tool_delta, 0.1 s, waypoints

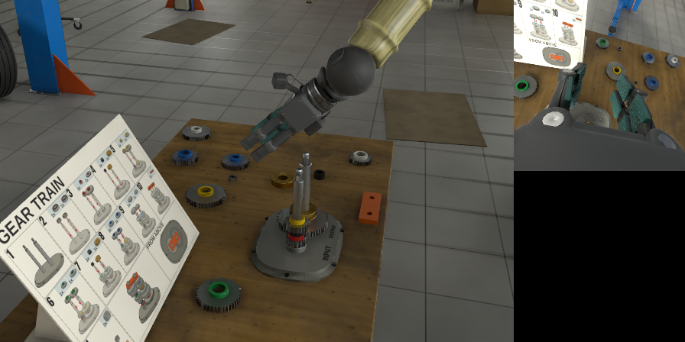R 9 475 990, -68 70 22, 32 1 95, 54. Base. Camera 688, 0 48 88, 100 -1 0

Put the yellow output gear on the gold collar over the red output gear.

R507530568501501499500 B500500500
